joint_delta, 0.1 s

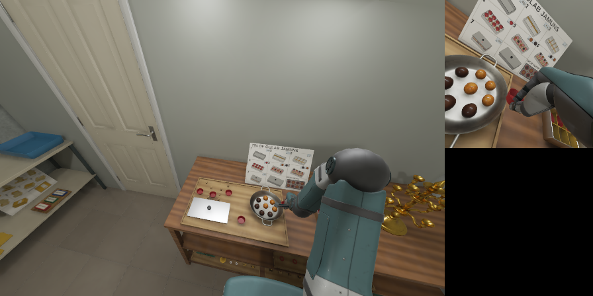R joints 9 38 130 -27 5, 532 -61 117, 6 4 -100, 97 -23 5, 0, tips 15 40 124, 17 51 126, 6 44 66. Torso joints 747. Base. Camera 24 191 890, 76 16 -63, 21 -98 0

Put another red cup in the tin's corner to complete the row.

R582513450547503500t500506498i501494498m500500500 B500500500
